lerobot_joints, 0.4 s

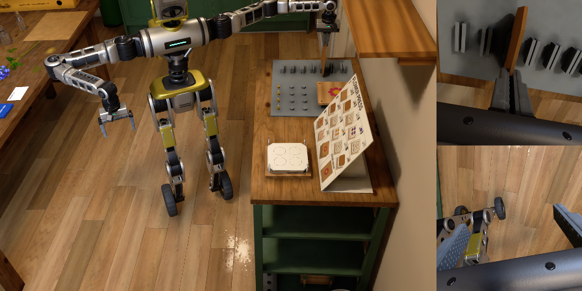R joints 91 89 -98 131 -95 85 -137, 299 -340 124, 0 0 -100, 0 -100 0, 110. L joints 95 114 -88 57 85 -96 -82, 82 748 167, -1 -3 -100, -42 -91 3, 3. Torso joints 459. Base. Camera 1783 -289 1253, -72 18 -67, 31 95 -8
{"right_j1.pos": 91.0, "right_j2.pos": 89.0, "right_j3.pos": -98.0, "right_j4.pos": 131.4, "right_j5.pos": -94.6, "right_j6.pos": 84.7, "right_j7.pos": -137.3, "right_grip.pos": 100, "left_j1.pos": 94.6, "left_j2.pos": 114.3, "left_j3.pos": -87.8, "left_j4.pos": 57.3, "left_j5.pos": 85.1, "left_j6.pos": -96.1, "left_j7.pos": -82.3, "left_grip.pos": 3, "t1.pos": 459.2, "forward.pos": 0.0, "left.pos": 0.0, "turn_left.pos": 0.0}

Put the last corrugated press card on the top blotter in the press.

{"right_j1.pos": 91.0, "right_j2.pos": 88.9, "right_j3.pos": -98.0, "right_j4.pos": 131.4, "right_j5.pos": -94.6, "right_j6.pos": 84.7, "right_j7.pos": -137.3, "right_grip.pos": 100, "left_j1.pos": 90.0, "left_j2.pos": 111.6, "left_j3.pos": -74.6, "left_j4.pos": 60.7, "left_j5.pos": 82.6, "left_j6.pos": -105.1, "left_j7.pos": -76.9, "left_grip.pos": 0, "t1.pos": 459.2, "forward.pos": 0.2, "left.pos": 0.1, "turn_left.pos": 0.0}
